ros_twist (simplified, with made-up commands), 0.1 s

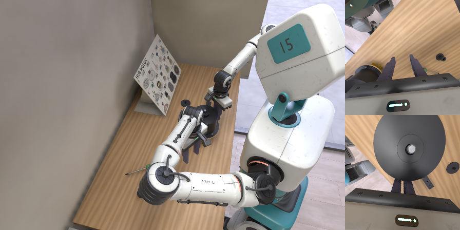R 365 -159 87, 0 0 -100, 91 -41 0, 8. L 330 149 161, 0 0 -100, 22 98 0, 52. Base. Camera 54 625 1052, 40 -52 -75, -82 -57 -4

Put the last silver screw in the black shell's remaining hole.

right_twist: {linear: {x: 0.000, y: 0.000, z: 0.000}, angular: {x: 0.00, y: 0.00, z: 0.00}}
right_gripper: {position: 0.018}
left_twist: {linear: {x: 0.000, y: 0.000, z: 0.000}, angular: {x: 0.00, y: 0.00, z: 0.00}}
left_gripper: {position: 0.052}
cmd_vel: {linear: {x: 0.000, y: 0.000}, angular: {z: 0.00}}
